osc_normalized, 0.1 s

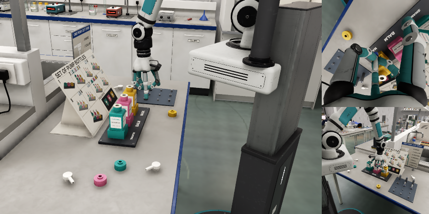R 456 83 152, -10 -2 -99, 91 40 -10, 5, tips 0 -9 132, 89 -29 145, 7 9 132, -7 8 132, -89 -29 145. Base. Camera -357 1007 633, 56 -71 -42, -77 -63 4

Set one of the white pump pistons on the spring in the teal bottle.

[-0.012, 0.146, 0.049, 0.002, 0.013, -0.031, 0.99, 0.000, 0.000, 0.000, 0.000, 0.000, 0.000, 0.000, 0.000, 0.000, 0.000, 0.000, 0.000, 0.000, 0.000, 0.000, 0.000, 0.000, 0.000]
